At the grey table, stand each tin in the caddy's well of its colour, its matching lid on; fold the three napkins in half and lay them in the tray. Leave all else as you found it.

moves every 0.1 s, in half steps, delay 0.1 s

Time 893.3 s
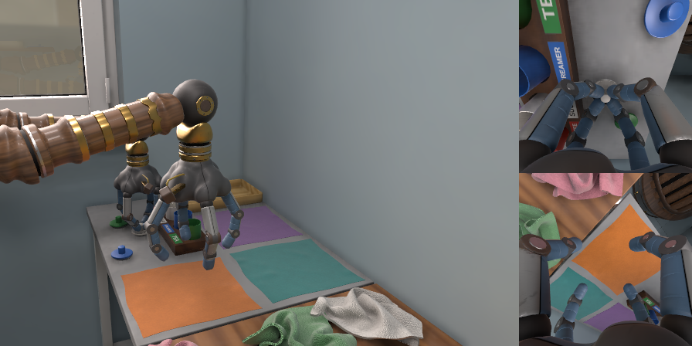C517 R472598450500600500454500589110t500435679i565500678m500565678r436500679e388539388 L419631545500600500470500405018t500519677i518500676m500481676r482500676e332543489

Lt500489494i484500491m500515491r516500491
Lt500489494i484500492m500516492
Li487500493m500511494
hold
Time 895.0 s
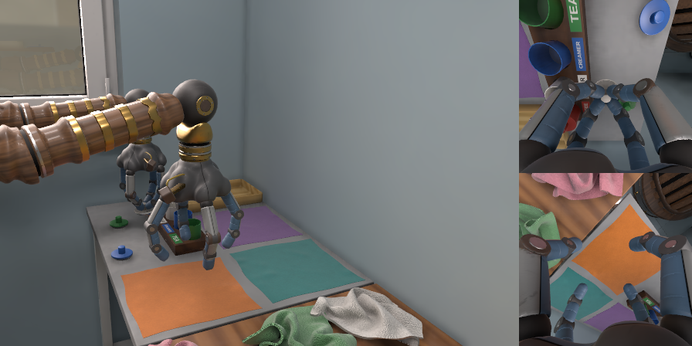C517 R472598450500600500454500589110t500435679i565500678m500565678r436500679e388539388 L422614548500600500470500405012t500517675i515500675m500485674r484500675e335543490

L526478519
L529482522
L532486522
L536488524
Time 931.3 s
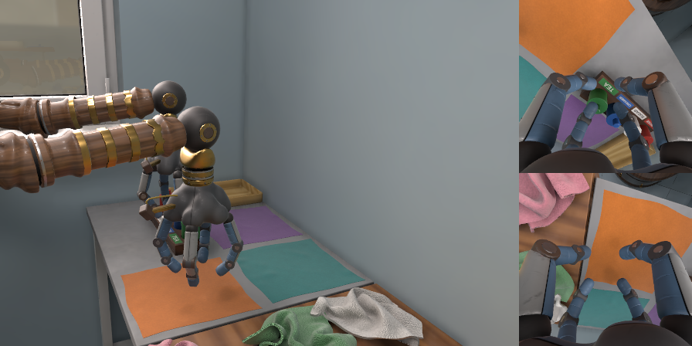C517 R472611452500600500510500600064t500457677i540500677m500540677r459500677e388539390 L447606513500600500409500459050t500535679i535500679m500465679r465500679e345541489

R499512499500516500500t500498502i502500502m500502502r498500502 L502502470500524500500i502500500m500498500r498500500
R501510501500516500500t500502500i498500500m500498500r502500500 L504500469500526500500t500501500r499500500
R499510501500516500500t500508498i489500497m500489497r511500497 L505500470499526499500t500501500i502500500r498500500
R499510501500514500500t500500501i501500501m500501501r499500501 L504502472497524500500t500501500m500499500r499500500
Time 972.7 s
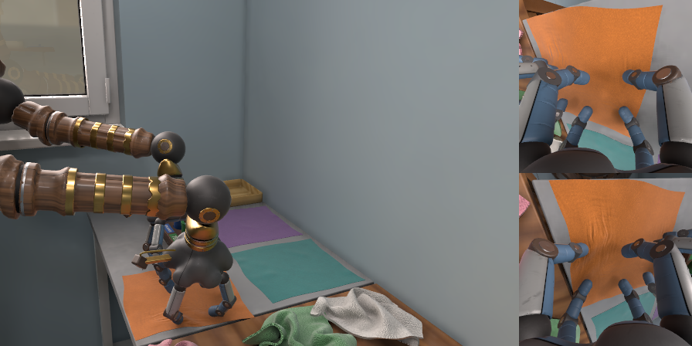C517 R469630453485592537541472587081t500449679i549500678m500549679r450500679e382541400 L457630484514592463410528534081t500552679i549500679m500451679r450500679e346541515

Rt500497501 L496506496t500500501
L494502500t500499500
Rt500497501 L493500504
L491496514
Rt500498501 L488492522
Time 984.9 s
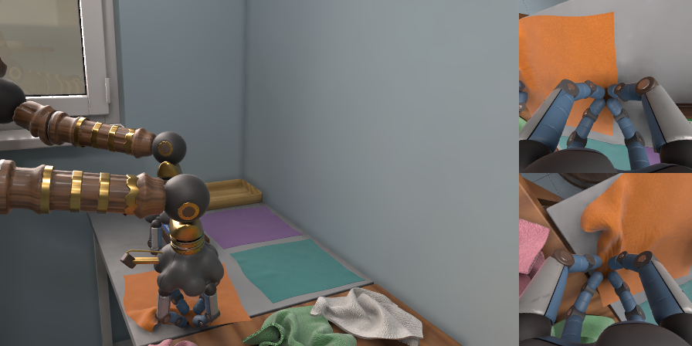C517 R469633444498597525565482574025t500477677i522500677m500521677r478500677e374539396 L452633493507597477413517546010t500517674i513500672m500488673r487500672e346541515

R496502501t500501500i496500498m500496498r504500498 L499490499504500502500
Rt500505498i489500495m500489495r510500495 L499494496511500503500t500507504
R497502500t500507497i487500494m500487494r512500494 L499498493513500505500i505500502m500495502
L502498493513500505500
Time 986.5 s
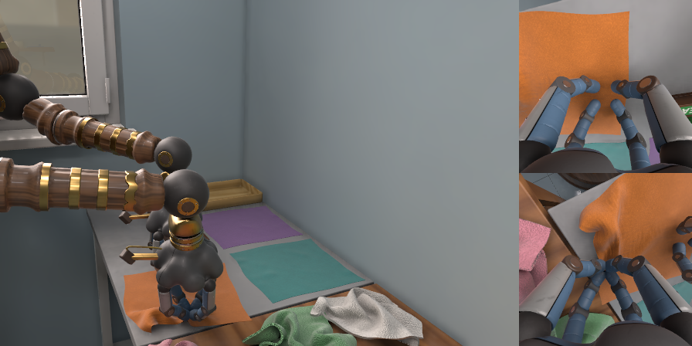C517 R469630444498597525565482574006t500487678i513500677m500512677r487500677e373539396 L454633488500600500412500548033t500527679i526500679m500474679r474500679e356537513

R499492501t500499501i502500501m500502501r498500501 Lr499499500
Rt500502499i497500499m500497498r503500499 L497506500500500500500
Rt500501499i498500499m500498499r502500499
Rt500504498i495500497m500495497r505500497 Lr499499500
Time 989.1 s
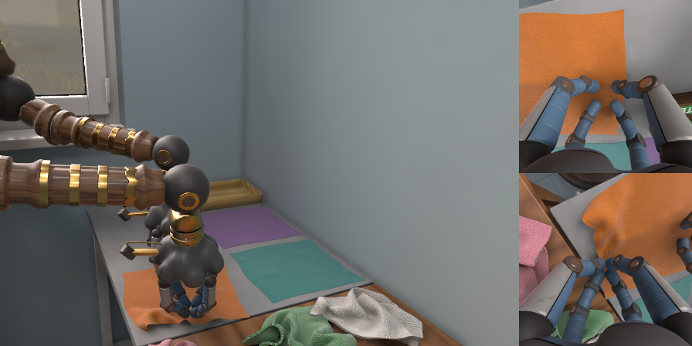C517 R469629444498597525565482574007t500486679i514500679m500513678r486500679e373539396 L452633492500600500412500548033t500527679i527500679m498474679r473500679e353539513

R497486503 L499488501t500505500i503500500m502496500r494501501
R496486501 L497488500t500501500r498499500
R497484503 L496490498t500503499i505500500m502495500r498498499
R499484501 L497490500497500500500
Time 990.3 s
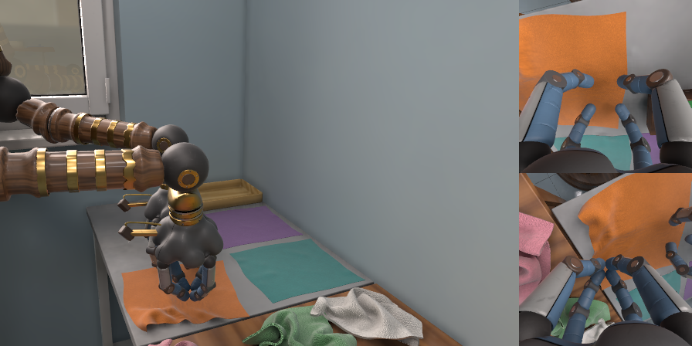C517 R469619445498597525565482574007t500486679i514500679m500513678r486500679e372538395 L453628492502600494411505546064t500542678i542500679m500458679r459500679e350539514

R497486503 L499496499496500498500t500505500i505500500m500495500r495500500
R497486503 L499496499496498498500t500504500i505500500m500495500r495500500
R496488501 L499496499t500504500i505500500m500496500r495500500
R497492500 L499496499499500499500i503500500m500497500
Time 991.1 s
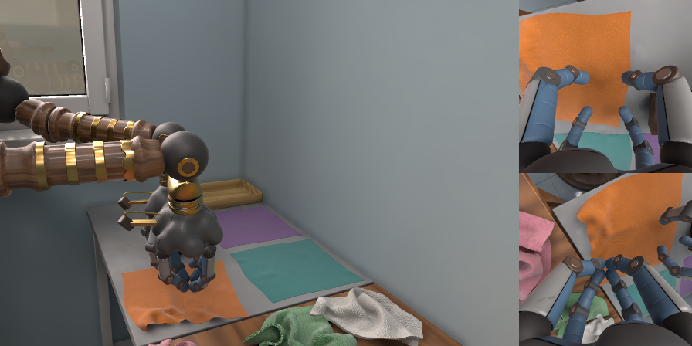C517 R469615446498597525565482574007t500486679i514500679m500513678r486500679e372538395 L453627491503599490411507545080t500550678i549500679m500450679r450500679e349540514

R499502501497500500500t500499500i501500500m500501501r499500500 Lt500499500i498500500m500502500r502500500
R499508501494498500500t500497500i503500500m500503501r497500500 L497500503t500496499i493500498m500507498r507500498
R497512503493494498500m500503500 L498502504503500500500t500496500i496500500m500504500r504500500
R497516506493492498500 L498504504504500502500t500499500i499500500r501500500
R497518506492490497500t500498500i503500500m500503500r497500500 L499504501504500502500t500497499i495500499m500505499r505500499
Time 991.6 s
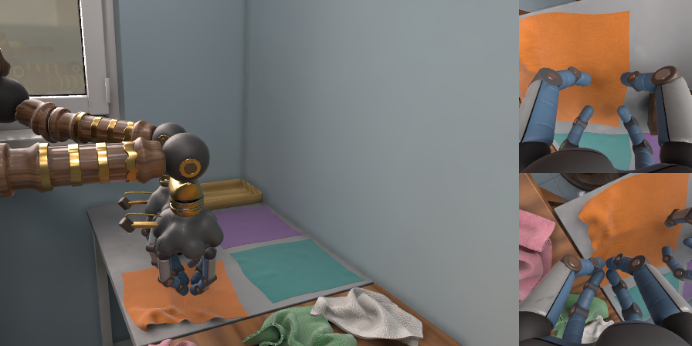C517 R469618446498598521562485577012t500484679i516500679m500516679r484500679e373539395 L453628492503600492411507545072t500546678i545500678m500455678r455500678e350540514

R498520504492490497500t500498500m500503500 L499506501504500502500t500497501i497500501m500503501r503500501
R498520504490490498500t500497500i504500500m500504500r496500500 L498506504504500502500t500495501i497500501m500504501r503500501
R497520506490492498500 L498504504t500496501i496500501m500503501r504500501
R496520504490492498500t500496500i504500500m500504500r496500500 L498504504503500500500t500495500i495500500m500505500r505500500
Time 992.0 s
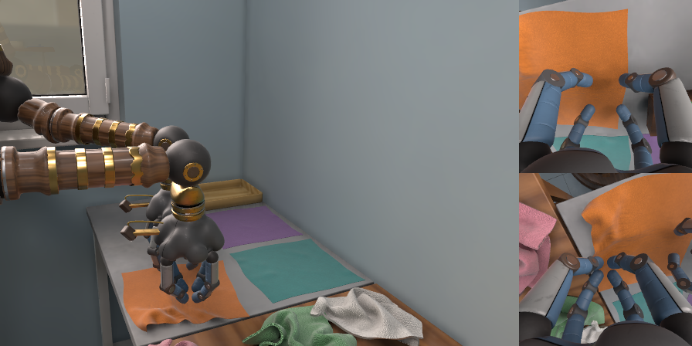C517 R469623447498599514556490582019t500481679i519500679m500519679r481500679e376539396 L453629492502600495411504545064t500542679i542500679m500458679r457500679e351539514

R497520503490490498500 L498504504506500500500t500493500i493500500m500506500r507500500
R497520506492490497500t500496500i504500500m500504500r496500500 L498504504504500502500t500495500m500505500
R497520506490490495500 L497506503504500502500t500494500i495500500m500505500r507500500
R498518504492492497500t500497500i504500500m500504500r497500500 L499504501t500495500i495500500m500506500
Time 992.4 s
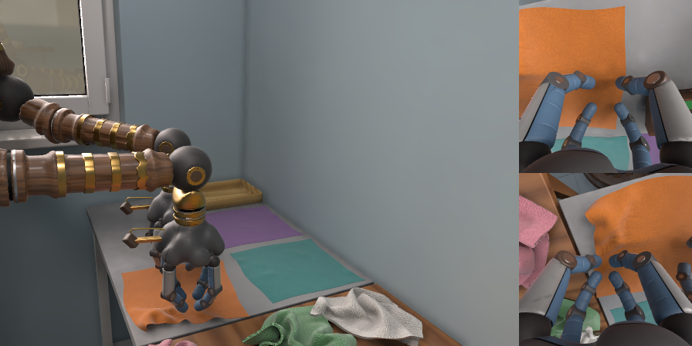C517 R469628448499600506550495587027t500477679i523500679m500523678r477500679e378540396 L453630493501600497411502545051t500535679i535500679m500464679r464500679e353539514

R497516503493492498500t500497500r497500500 L499504501503500500500t500495500i495500500m500506500r505500500
R497512503493494498500 L497502503503500500500t500495500i495500500m500506500r505500500
R497508503496496498500 L497502503t500499499i499500499m500502499r501500499
R497508500 L497504500t500496498i494500497m500506497r506500497
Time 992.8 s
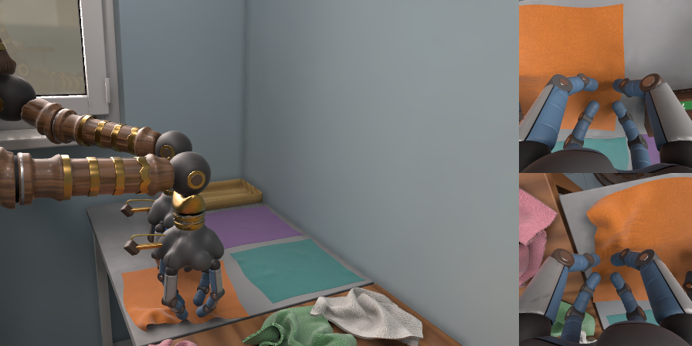C517 R469631448500600501545499589033t500474679i526500679m500526678r474500679e380540397 L453632494500600500411500545038t500529679i530500679m500471679r470500679e353538514

R497508500 L497508500t500498500i498500500m500502500r502500500
R497506500 L497508500t500498500i497500499m500503499r503500499
R497506500 L500506500t500496498i493500497m500507497r507500497
R497506500 L499504499t500491496i487500494m500514494r513500494
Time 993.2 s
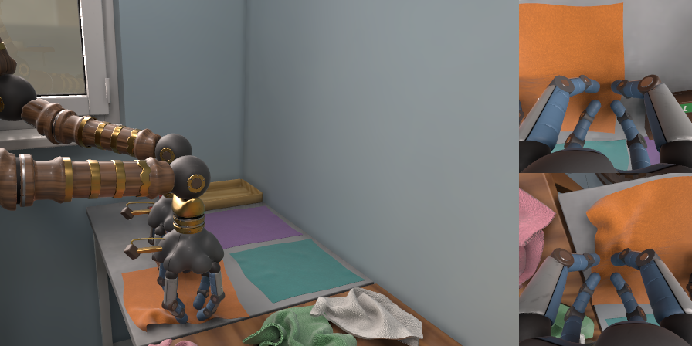C517 R469633448500600501545499590033t500473679i526500679m500526679r473500679e380540397 L453633494500600500411500545032t500527678i527500677m500474678r474500677e354538514

R499504501 L497504500
Lm500507497
R497504500500500500500 Lt500507504i510500506m500488506r490500506
Lm500487506
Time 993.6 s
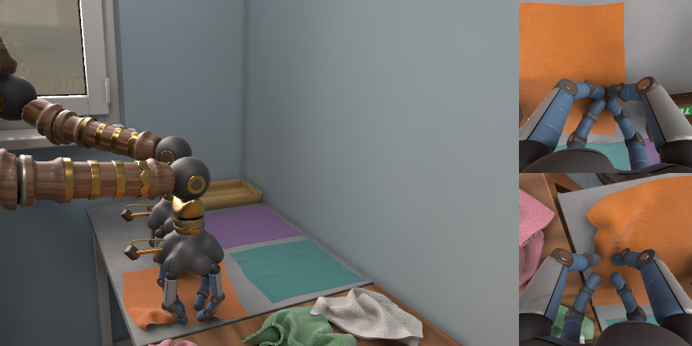C517 R469634448500600500545500589033t500474678i526500679m500526678r474500678e380541398 L453634494500600500411500545012t500518674i515500672m500486673r485500672e354538514

Rr499500501 Lt500508504r490500505
Lt500507503i505500502m500495502r494500502
Rt500499501i501501501 L496502501501500501500t500509503i506500501m500494502r492500502
L496500501t500510503i506500501m500493502r492500502
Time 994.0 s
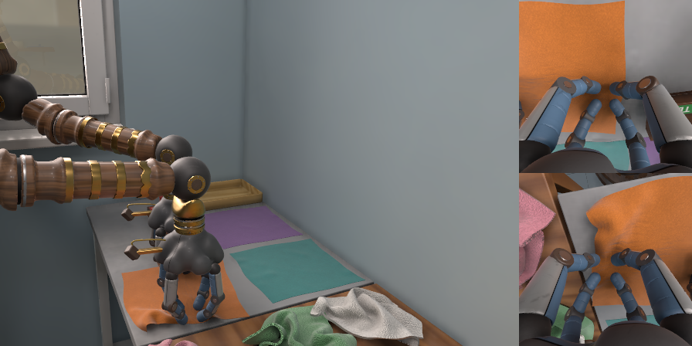C517 R469634448500600500545500589033t500474678i527500679m500526678r474500679e380541398 L454634494500600500411500545029t500524677i525500678m500476678r476500678e355538514

L496498501t500509503i506500501m500493502r493500502
Lt500507502i503500501m500494501r498500501
Li499500500
L496504501r501500500
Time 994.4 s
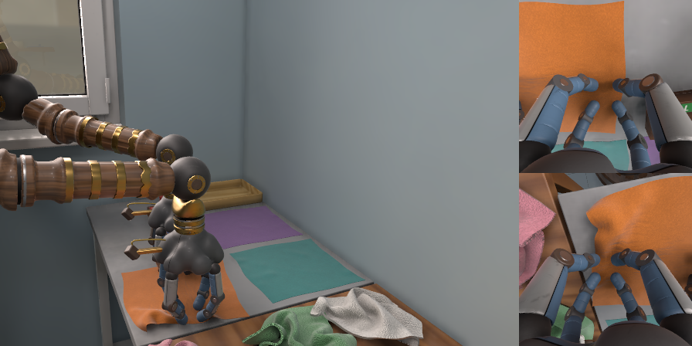C517 R469634448500600500545500590033t500474679i526500679m500526678r474500679e380541398 L454633494500600500411500545043t500532679i530500679m500469679r470500679e355538514

L496506501t500499500i497500499m500501499r502500499
Lt500494498i493500497m500508497r508500497
R497504506t500498501 L499506496t500490496i488500494m500514494r513500494
R491504522 L505504479t500489495i487500494m500515494r513500494
R486504535r499501501 L509504466i492500496
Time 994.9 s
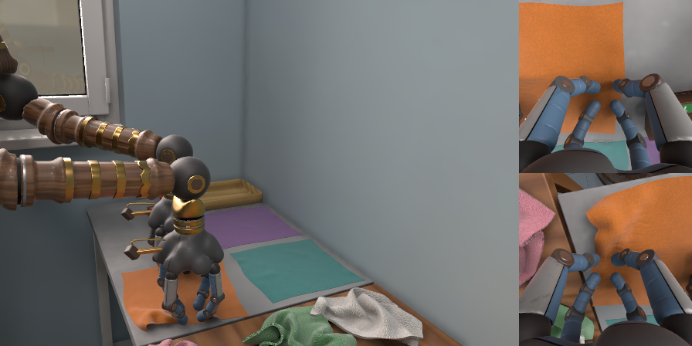C517 R469634448500600500545500590033t500473679i526500679m500526678r473499679e380541398 L453634494499600501411499545032t500528678i523500676m500476676r477500676e355538514

R486506526 L505500479t500507504i510500505m500491505r490500505
R493506513t500501500r500503500 L499498493t500511506r487500506
Lt500511506
Rt500502499i500500499r501504499 Lt500510504m500494502
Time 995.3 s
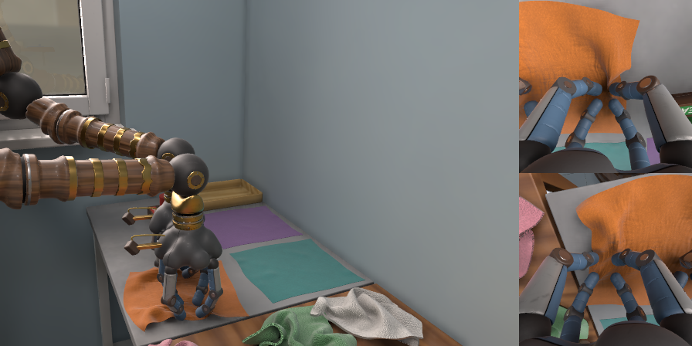C517 R467633452500600499545501589036t500471680i527500679m500526678r472498679e381541399 L455634489500600501411500545029t500525677i526500678m500476677r474500678e358537513

Rt500503499 Lt500510504i503500501m500495502
Rt500503499 Lm500495502
Rt500503499 Lt500509504
Rt500504499 Lt500509504i502500501m500495502
Lt500510503
R496502501t500504499 Li502500501
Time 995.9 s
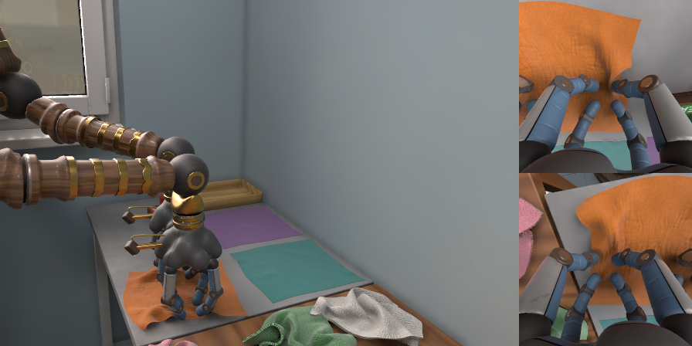C517 R467634452500600499545501590035t500472679i527500678m500526678r473501679e381541399 L455634489500600500411500545036t500528679i529500679m500472679r472500679e358537513

R497496497 L494506505
R500490494t500498499i505500500m500505500r496500500 L493506510t500508503
R500486494506502500500t500495500r496499500 L491506514
R499484496510504502500t500495500 L488506517
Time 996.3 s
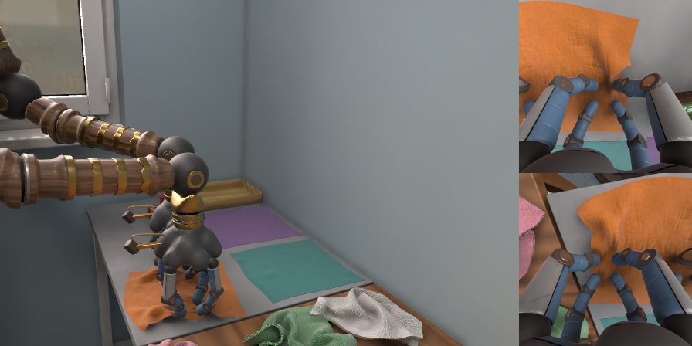C517 R467632452500600501545499589038t500472678i530500678m500530678r470501679e380541398 L455633490500600500411500545041t500531679i530500679m503470679r471500679e357537513

R499484499514506503500t500491501i507500501m500507501r493499501 L488506519t500506503i499500500m497498501
R499486499514504503500t500495500i504500500m500504500r496499500 L488508519t500504502i499500499m496499500
R499488499514504503500t500491500i508500500m500508500r491499500 L489508521m495501500
R500488500514506503500t500497500i503500500m500503500r497500500 L488508522t500504502
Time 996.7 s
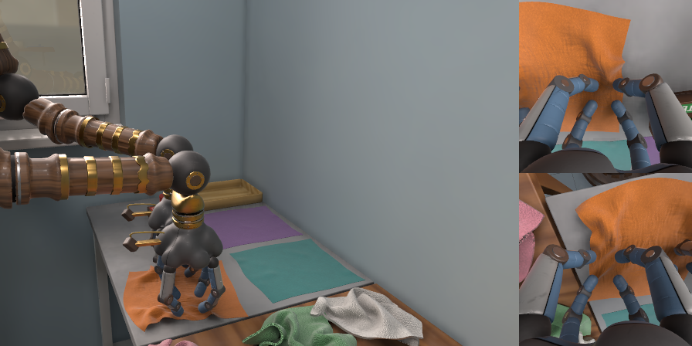C517 R467629452497599512548491587052t500464679i536500678m500535679r464500679e378540397 L454633493500600500411500545043t500530679i529500679m502468680r471500679e355538514

R500488500514504503500t500493500i507500500m500508500r492500500 L489508521t500504502m495503500
R500490500514504503500t500497500i504500500m500504500r496500500 L490508518m495503499
R500492500514504503500t500492500i509500500m500509500r491500500 L490508518t500504502m495504499
R500492500514504503500t500497500i504500500m500504500r497500500 L490508515t500504502m495504499
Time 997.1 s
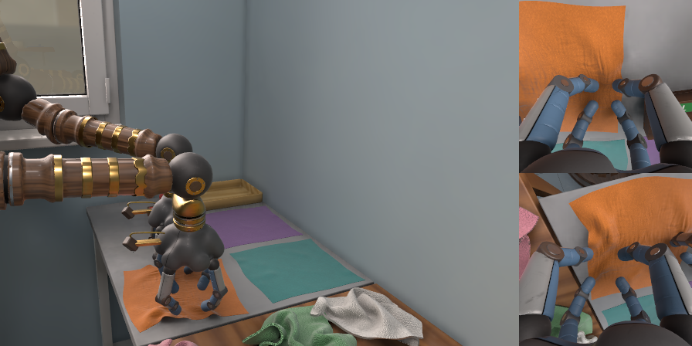C517 R468627452495597523552483584066t500457679i543500679m500543679r457500679e377540396 L453633496500600500411500545040t500529679i529500679m499469679r471500679e353538514

R501494501514506503500t500493500i508500500m500508500r493500500 L491506511
R501496501514506503500t500497500i503500500m500504500r497500500 L494504508t500506502m501501500
R500496500513504505500t500492500i508500500m500508500r492500500 L494498503
R500496500511502503500t500497500i503500500m500503500r496500500 L496492498m502500500
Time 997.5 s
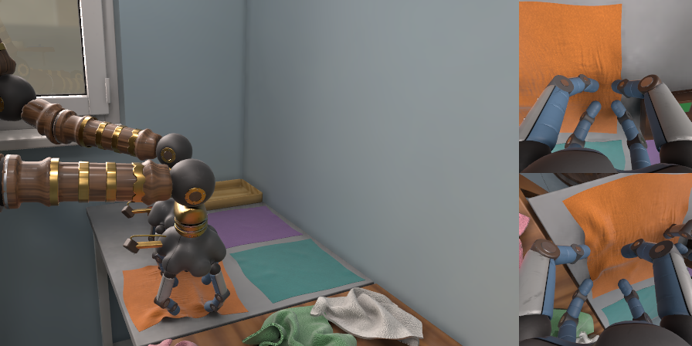C517 R468626452493594533556476580080t500450679i549500679m500550679r451500679e376540397 L453633497500600500411500545039t500531680i529500679m498472679r471500679e353539514

R499498501507502502500t500492500i508500500m500507500r492500500 L497488497m502500500
R497498500504502502500t500489500i511500500m500511500r489500500 L499488499t500498499
R497498500t500485500i516500500m500516500r484500500 L497494500t500496498
Rt500487500i514500500m500514500r486500500
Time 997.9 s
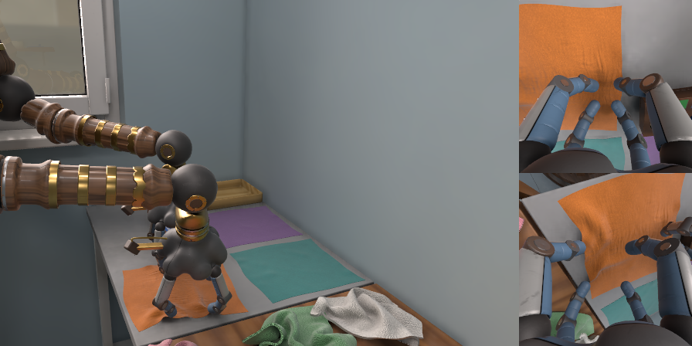C517 R468626453492593537557474578104t500438679i561500679m500561679r439500679e376540397 L453631497500600500411500545040t500531680i529500679m500472679r471500679e352539514

L497498500
Lt500499500
Lt500501500i501500500m500498500r498500500
L497498500499500499500t500501500
L497498497496500498500t500504500i504500500m500495500r496500500
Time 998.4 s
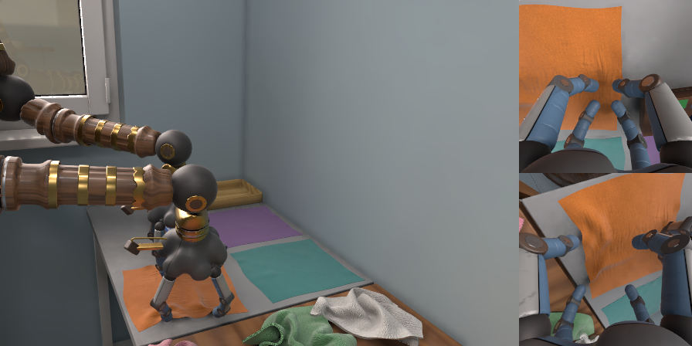C517 R469626453492593537557474578120t500430679i570500679m500570679r430500679e376540397 L453631496500600500411500545039t500530679i529500679m500471679r471500679e352539514

L499498496494500497500t500503500
L500496494494500497500t500504500i505500500m500496500r496500500
L500496494494500497500t500504500i505500500m500496500r495500500
L500496494493500498500t500504500m500496500
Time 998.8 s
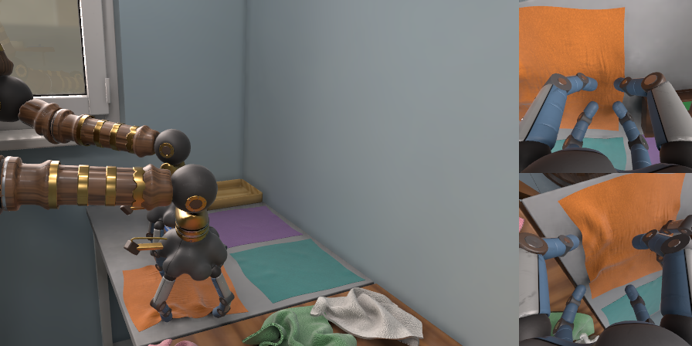C517 R468626453492593537557474578120t500430679i570500679m500570679r430500679e376540397 L453631495502600496411503545048t500534679i534500678m500466679r467500679e351539514

L499496493493500498500t500505500i506500500m500494500r494500500
L500496494493500498500i504500500r496500500
L497496494492500497500t500506500i507500500m500493500r494500500
L499496493493500496500t500504500i504500500m500496500r496500500
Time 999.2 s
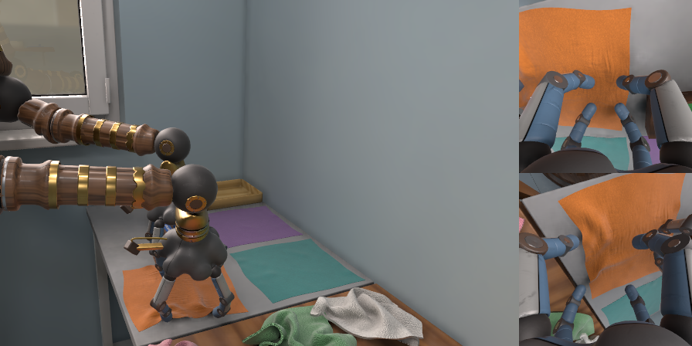C517 R469626453492593537557474578120t500430679i570500679m500570679r430500679e376540397 L453630494503600491411507545059t500540679i539500678m500461679r461500679e350539515

L499496493494500497500t500506500i507500500m500493500r493500500
L500496494493500498500t500503500i504500500m500496500r496500500
L499496496492500497500t500507500i507500500m500493500r493500500
L497496494492500497500t500504500i504500500m500497500r496500500
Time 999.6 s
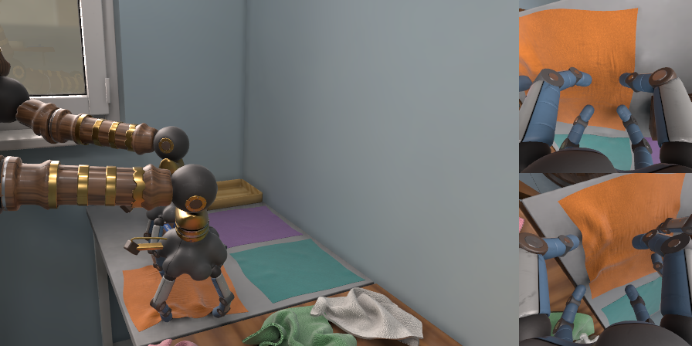C517 R468626453492593537557474578120t500430679i570500679m500570679r430500679e376540397 L454630492505599485411511544072t500546679i546500678m500454679r454500679e348540515

L499496493493500498500t500507500i507500500m500493500r492500500
L500496494494500497500t500503500i503500500m500496500r496500500
L500496494494500497500t500507500i507500500m500492500r492500500
L499496493493500498500t500503500i504500500m500496500r497500500
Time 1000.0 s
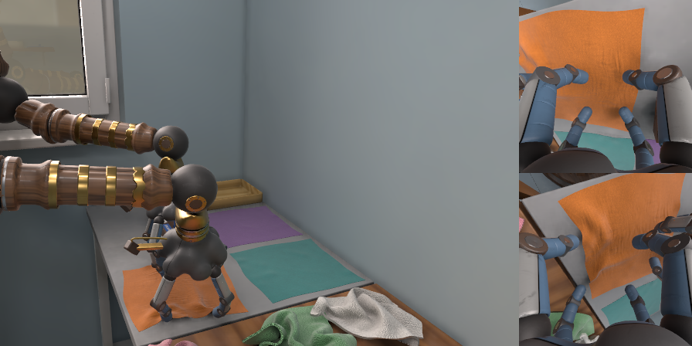C517 R469626453492593537557474578120t500430679i570500679m500570679r430500679e376540397 L454629490507598480411515544085t500552679i552500679m500448679r447500679e347540515

L499496493492500497500t500507500i508500500m500492500r493500500
L499496493492500497500t500503500i504500500m500497500r497500500
L499496493494500497500t500508500i508500500m500493500r492500500
L497496494494500497500t500503500i503500500m500497500r496500500
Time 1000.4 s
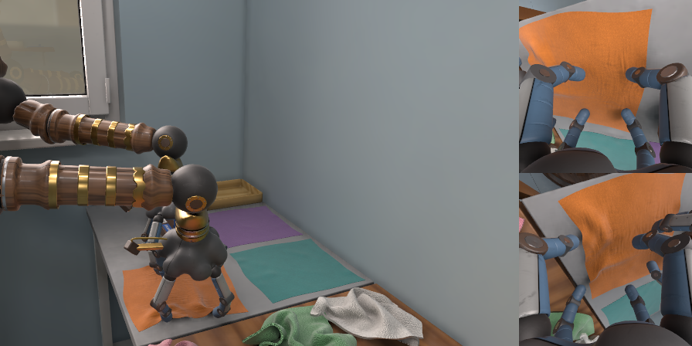C517 R469626453492593537557474578120t500430679i570500679m500570679r430500679e376540397 L455628489508596475411519543098t500559679i559500679m500441679r441500679e346540515

L497498494493500498500t500507500i508500500m500492500r492500500
L500498494493500498500t500503500i503500500m500496500r497500500
L500496494494500497500t500508500i508500500m500492500r492500500
L497496494494500497500t500503500i503500500m500497500r497500500
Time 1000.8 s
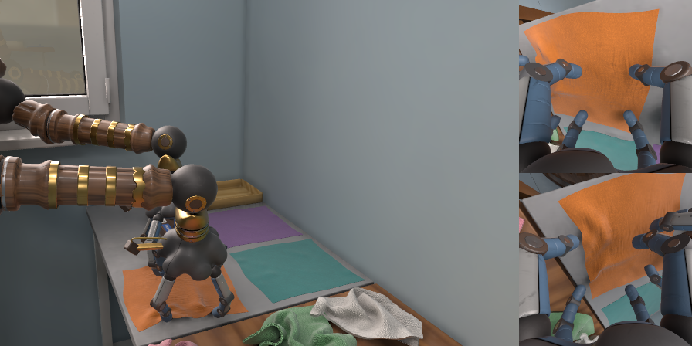C517 R468626453492593537557474578120t500430679i570500679m500570679r430500679e376540397 L455628487510595471412522542111t500565679i565500679m500435679r435500679e346540515

L497498497496500498500t500505500i506500500m500494500r494500500
L499500499
L499502499499500499500m500497500
L497506500
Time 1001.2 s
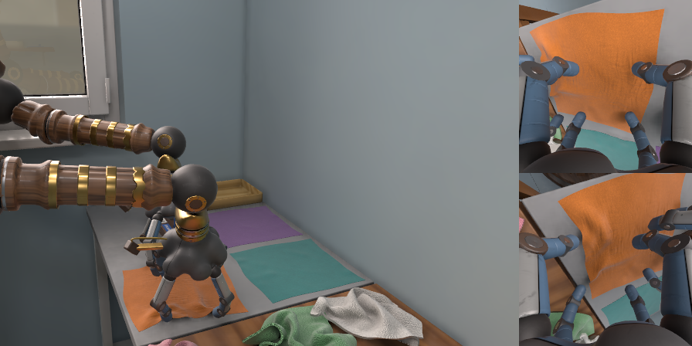C517 R468626453492593537557474578120t500430679i570500679m500570679r430500679e376540397 L455628486511594468412524541123t500571679i571500679m500429679r429500679e345541515

L497506500
L497506500
L497504500
L497504500t500501500
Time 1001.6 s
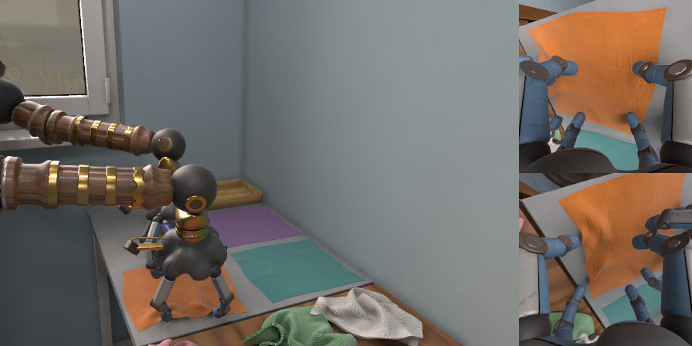C517 R468626453492593537557474578120t500430679i570500679m500570679r430500679e376540397 L455629486511594468412524541123t500571679i572500679m500428679r428500679e346541515

hold
hold
L497504503500500500500t500499500i498500500m500501500r501501500
L496506504t500495500i493500500m500507500r507500500
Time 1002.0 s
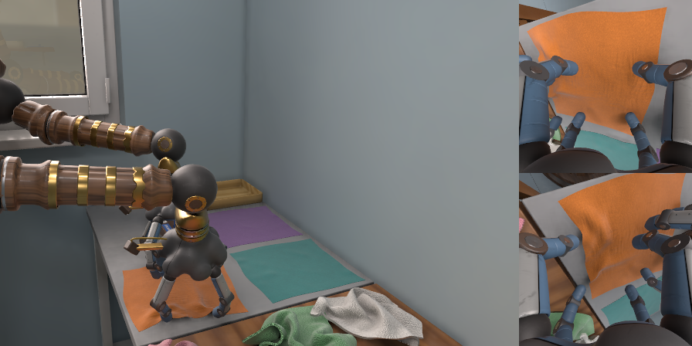C517 R468626453493593537557474578120t500430679i570500679m500570679r430500679e376540397 L455629486511594468412524541123t500571679i572500679m500428679r429499679e346540515

L496506504500500500500t500494500i491500500m500509499r508501500
L494506503501500499500t500494500i492500500m500509499r509501500
L497506503501500499500t500493499i493500499m500507499r508501499
L497506503501502499500t500493499i493500499m500506499r507501499
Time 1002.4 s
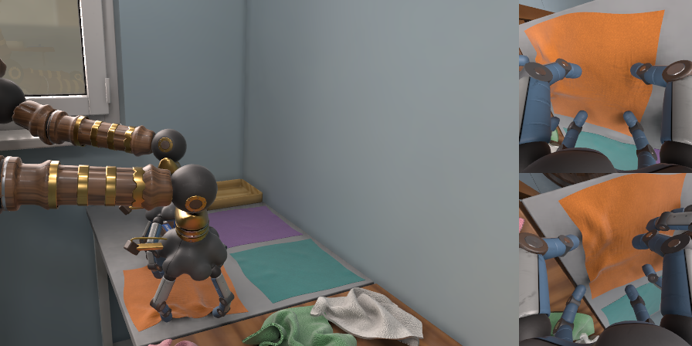C517 R468626453493593537557474578120t500430679i570500679m500570679r430500679e376540397 L454630487510595470411522541109t500566678i563500679m500437678r437499679e346540515

L498506504501502499500t500493500i494500500m500506500r506501500
L498504504501500499500m500503500
L498504504503500497500t500494500i495500500m500505500r505500500
Lt500494500i495500499m500505500r505500499
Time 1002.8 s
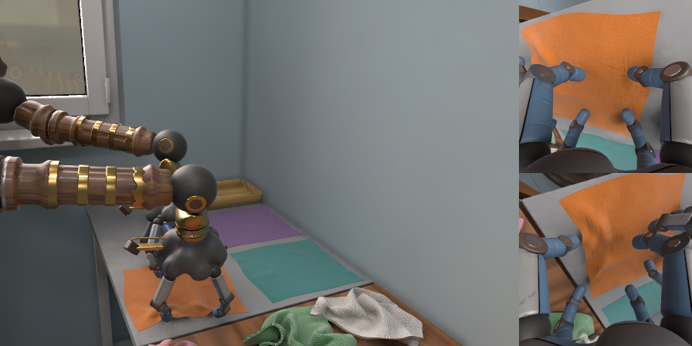C517 R469626453492593537557474578120t500430679i570500679m500570679r430500679e376540397 L454631488509595472411520541097t500560678i557500678m500443678r444500678e347540515

L497504503501502499500t500494500i495500499m500505500r505500499
L497504503501502499500t500494500i496500500m500505500r504500500
L498504504t500495500i496500500m500504500r504500500
L498504504503500497500
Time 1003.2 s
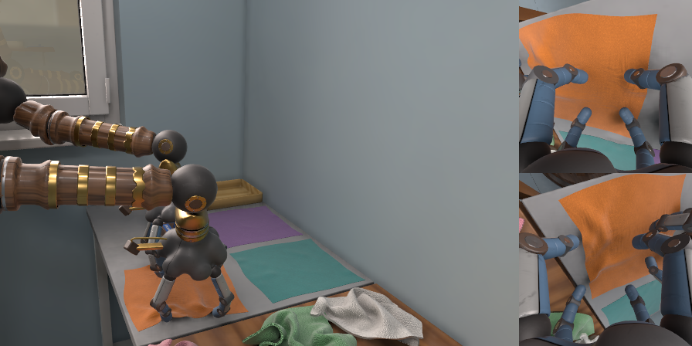C517 R468626453493593537557474578120t500430679i570500679m500570679r430500679e376540397 L454631488508596473411519542086t500554678i552500678m500448678r449500677e347540515

Lt500495500i496500500m500504500r504500500
L500504503501500499500t500496500i496500500m500504500r504500500
Lt500496499i496500499m500504499r504500499
L499502501500502497500t500501501i503500501m500496501r496500501
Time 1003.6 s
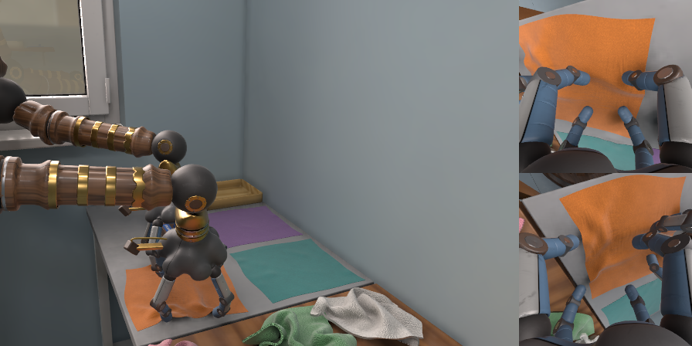C517 R468626453493593537557474578120t500430679i570500679m500570679r430500679e376540397 L454632489508597475411518542076t500549678i547500678m500454678r454500677e347540515

Lt500502502
Lt500503502
Lt500501502i499500501m500501501r500500501
L499504501501500499500t500499500i497500499m500504499r502500500
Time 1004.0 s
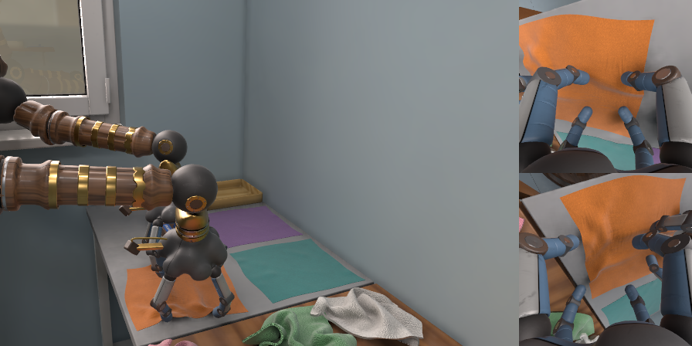C517 R469626453492593537557474578120t500430679i570500679m500570679r430500679e376540397 L454631489508597475411518542079t500548678i550500679m500450679r451500678e347540515

L500504503t500496499i492500498m500509498r507500499
L500506506501500499500t500495499i492500498m500508498r508501498
hold
L501504504503502497500t500497500i496500500m500504500r504500500
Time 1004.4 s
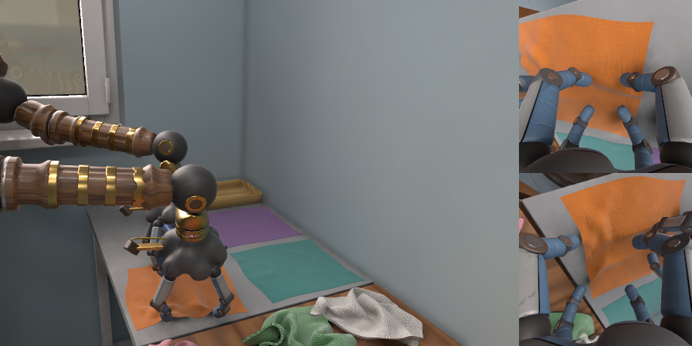C517 R468626453492593537557474578120t500430679i570500679m500570679r430500679e376540397 L454632490507597476411517542067t500544677i542500677m500458677r457500677e347540515

L501504504i499500500m500501500r501500500
L500504506501500499500t500498500i498500500m500502500r502500500
L500504506503500500500
L501504507t500498501i497500500m500503500r503500500
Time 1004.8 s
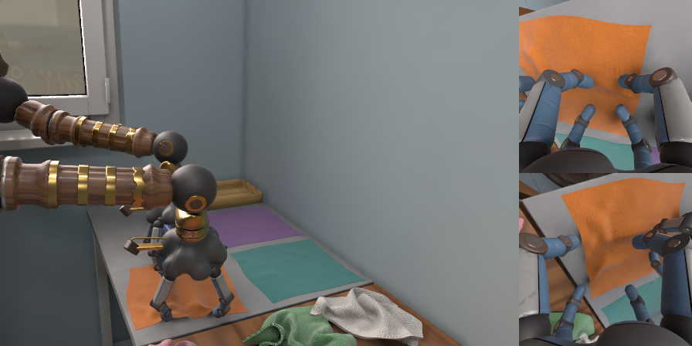C517 R468626453493593537557474578120t500430679i570500679m500570679r430500679e376540397 L454632491507597478411516543062t500541677i540500677m500460677r460500677e348540515

L500502506503500497500t500500501i499500500m500501500r501500500
L500502506503500497500t500499501i497500500m500503500r503500500
L498504504t500498500i497500499m500503499r503500499
L500504506503502500500i497500499m500503499
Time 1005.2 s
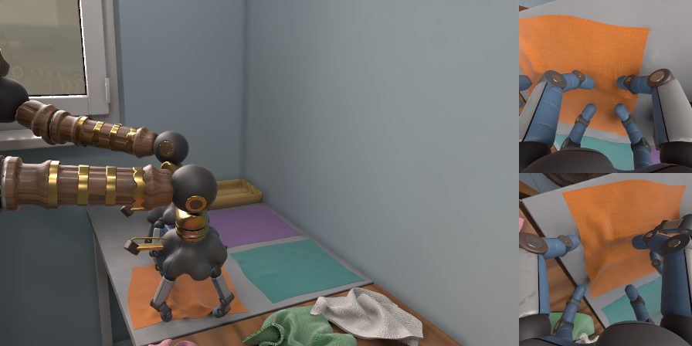C517 R468626453493593537557474578120t500430679i570500679m500570679r430500679e376540397 L454633492506598480411515543056t500538677i537500677m500463677r463500677e348540515

L501504507i497500500m500503500r503500500
L500504506501500499500m500502500
L500504506504500499500t500500501m500502500
Lt500499501i498500500m500502500r502500500
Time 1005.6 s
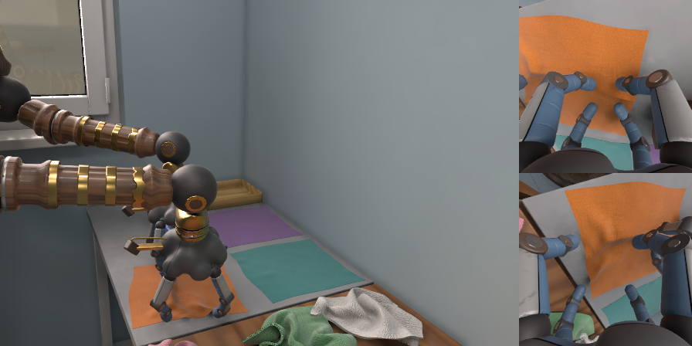C517 R469626453492593537557474578120t500430679i570500679m500570679r430500679e376540397 L454633493506598482411513543050t500535676i534500677m500466677r466500677e350540515

L498502504
L498504507501500499500t500499501i498500500m500502500r502500500
L498504507503500500500i498500500m500502500r502500500
Lt500500501i497500500m500502500r502500500
